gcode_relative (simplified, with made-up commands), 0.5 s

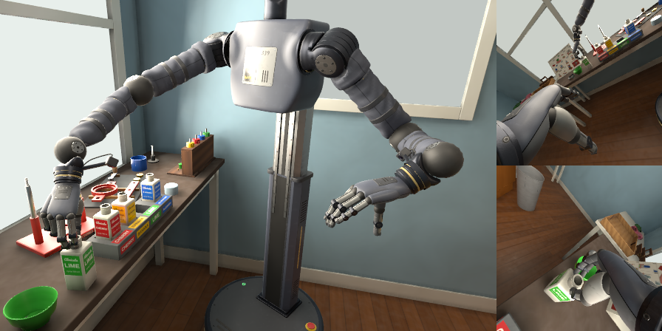R 682 -102 917, 0 0 -100, 62 78 0, 27, tips 15 26 125, 24 67 126, 6 68 126, -10 40 66, -21 39 60. L 291 432 1014, 18 -19 -96, -65 72 -26, 96, tips 15 12 123, 21 -106 124, 4 -106 125, -13 -107 122, -28 -104 102. Base. Camera 920 651 1362, -72 -61 -33, -66 75 4

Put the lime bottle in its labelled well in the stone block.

T1 G91 G1 X0.0 Y0.0 Z0.0 A0.0 B0.0 C0.0 S5.3
T1 M100 (thumb) 1.8 14.7 -4.5
T1 M100 (index) -1.8 -5.3 -2.4
T1 M100 (middle) 0.0 -7.0 -2.8
T1 M100 (ring) 0.1 -0.1 -3.5
T1 M100 (little) -0.1 -0.3 -2.6
